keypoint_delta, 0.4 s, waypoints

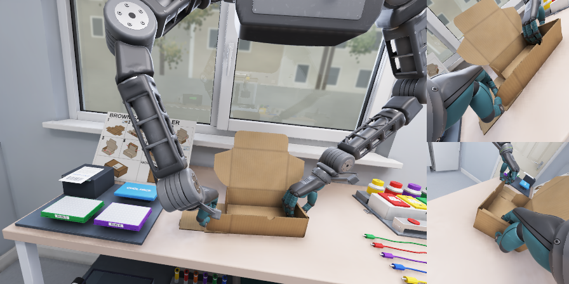R 326 382 548, 2 99 -10, -100 1 -4, 4, tips 20 57 112, 25 75 125, 3 75 131, -14 75 123. L 19 369 478, 8 97 22, -38 23 -90, 0, tips 17 -35 106, 19 -51 108, 6 -44 67, -10 -41 58. Base. Camera 1230, 2 27 96, 100 -9 0

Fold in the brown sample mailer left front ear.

R498505500499500501508500501t503520485i498485497m500492499r500495499 L511499528510501495521500489t501491496i502509494m500500497r500500498
